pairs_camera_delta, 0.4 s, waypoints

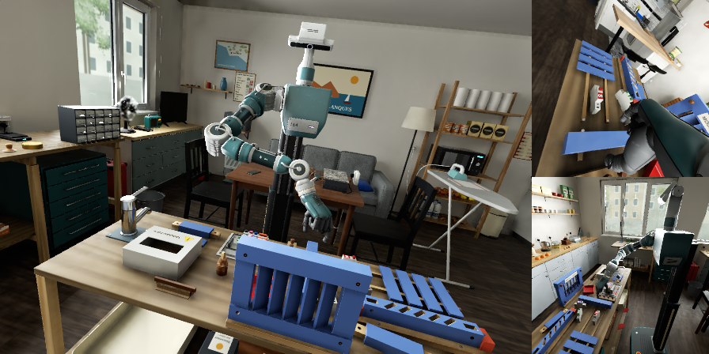R 170 193 883, -16 95 27, 72 30 -62, 42, tips 15 7 124, 15 86 125, 6 43 74, -10 40 66, -21 39 59. Base. Camera 546, 14 -95 -29

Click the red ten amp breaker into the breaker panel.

position x=+103 y=+22 z=-11 rotation rx=+4.1 ry=-24.4 rz=-8.4 grip=+1 thumb thumb_x=+0 thumb_y=+0 thumb_z=+0 index index_x=+0 index_y=+0 index_z=+0 middle middle_x=+0 middle_y=+0 middle_z=+0 ring ring_x=+0 ring_y=+0 ring_z=+0 little little_x=+0 little_y=+0 little_z=+0 | base forward=+0 left=+0 turn_left=+0.0
